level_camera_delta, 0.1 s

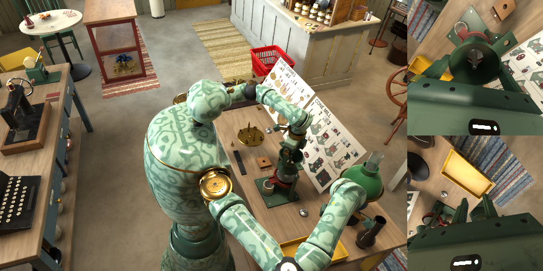R 382 897 455, -1 100 0, -41 0 -91, 34. L 345 928 817, -1 100 -1, 65 1 76, 107. Base. Camera 1174, -3 69 72, 100 4 0

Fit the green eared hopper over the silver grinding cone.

R500500500 L500517501500500500490 B500500500
